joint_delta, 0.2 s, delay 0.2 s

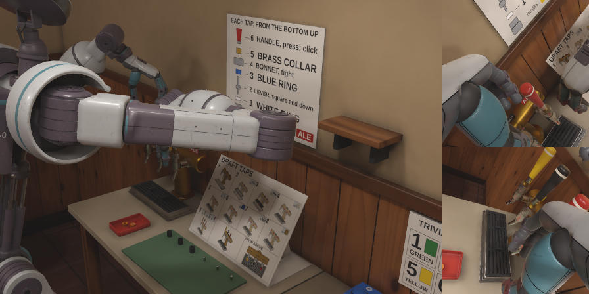R joints 93 44 -93 131 56 -56 38, 491 26 280, 1 0 -100, 55 84 1, 46, tips 21 25 153, 34 91 154, 9 92 154. L joints 60 48 -26 132 68 -96 24, 542 172 446, 0 0 -100, -82 57 0, 52, tips 21 -22 153, 34 -94 155, 9 -94 155. Torso joints 542. Camera -506 -1230 947, 66 65 -37, 70 -71 0

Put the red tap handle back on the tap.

done
